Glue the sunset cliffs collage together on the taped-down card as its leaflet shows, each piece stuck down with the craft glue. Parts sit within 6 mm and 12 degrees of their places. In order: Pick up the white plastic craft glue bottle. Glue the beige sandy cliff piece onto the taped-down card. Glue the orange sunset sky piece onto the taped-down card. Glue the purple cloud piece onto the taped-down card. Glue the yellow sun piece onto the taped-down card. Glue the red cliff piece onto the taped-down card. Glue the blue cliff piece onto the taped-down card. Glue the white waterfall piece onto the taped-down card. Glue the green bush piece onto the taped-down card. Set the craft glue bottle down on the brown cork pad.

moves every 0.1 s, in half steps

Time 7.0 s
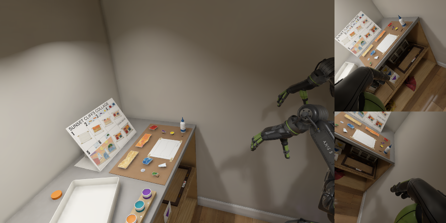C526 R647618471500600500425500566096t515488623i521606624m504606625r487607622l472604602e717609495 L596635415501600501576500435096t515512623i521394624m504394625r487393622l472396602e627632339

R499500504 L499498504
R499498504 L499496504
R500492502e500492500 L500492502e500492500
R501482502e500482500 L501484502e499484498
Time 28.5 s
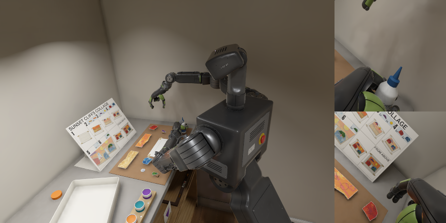C526 R478647569500600500402500519062t515508624i524585625m506585625r490540566l479539560e572599538 L524685560571537560558518421005t516467623i521446625m504447624r487446622l473439609e488659439

Lr501503499l500501500
Lt500491498
hold
Lt500492498i499504499
L499492498
L499476498
L497454495499500504500
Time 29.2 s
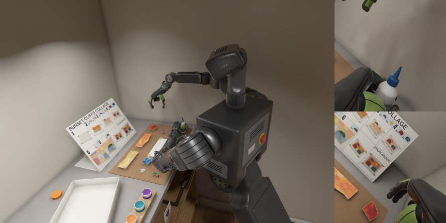C526 R478647569500600500402500519062t515508624i524585625m506585625r490540566l479539560e572599538 L524683560571537560559518421005t515467623i521445625m504448624r488447622l473439609e487658439

L490440489499502514500
L482436481496504524500e425418510
L477448478495504530500e429406511
L473464475494504533500e444408511
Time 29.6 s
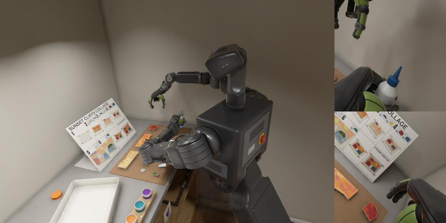C526 R478647569500600500402500519062t515508624i524585625m506585625r490540566l479539560e572599538 L521673558566547559555523420005t515467623i521445625m504448624r488447622l473439609e473643440

L473474475493504535500e457414508
L473478475495504536500e466416506
L475480475495504536500e474418506
L473480475493504535500e480420505
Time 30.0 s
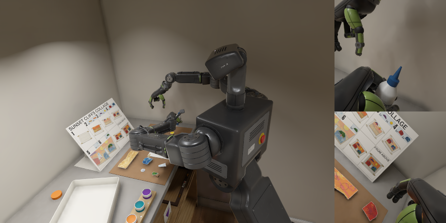C526 R478647569500600500402500519062t515508624i524585625m506585625r490540566l479539560e573599538 L513669552550567555544534417005t515467623i521445625m504448624r488447622l473440609e464625441

L473480475493506535500
L473480475493506535500
L475480475493504537500
L475484475493504535500
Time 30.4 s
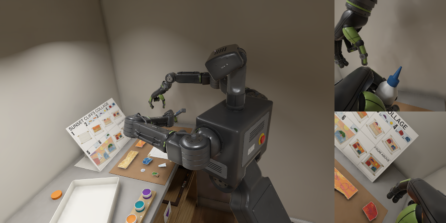C526 R478647569500600500402500519062t515508624i524585625m506585625r490540566l479539560e573599538 L507666548535579550533540414005t515467623i521445625m504448624r488447622l473440609e462609441

L475486475495506536500l501502500
L473488475495506536500
L473490475495506536500e501462496
L475494475494508533500e498474493
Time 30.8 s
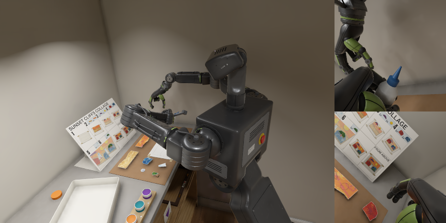C526 R478647569500600500402500519062t515508624i524585625m506585625r490540566l479539560e573599538 L501664543514588546518544412005t515467623i521445625m504448624r488447622l473440609e462598440

L473496475496508534500e496478491
L473498475495510536500e496482491
L473500475495510536500e494490490
L473500475496510534500e492494490
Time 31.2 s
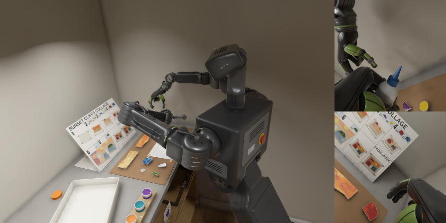C526 R478647569500600500402500519062t515508624i524585625m506585625r490540566l479539560e573599538 L493664537490590543498543410005t516467623i521445625m504448624r488447622l473440609e460594437

L476502473496510534500e489500487
L473504475496512534500t499492498i500504499l501502499e489502487
L473508475496512534500e489504487
L473508475496512534500e489506487
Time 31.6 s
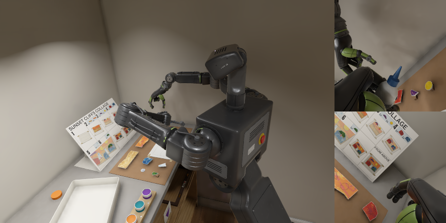C526 R478647569500600500402500519062t515508624i524585625m506585625r490540566l479539560e573599538 L487665533474587542481538409005t516467623i521445625m504448624r488447622l473440609e458594434

L474512473496512532500e489506487
L473512475496514532500e491500487
L473512475496514534500
L471514474496514534500
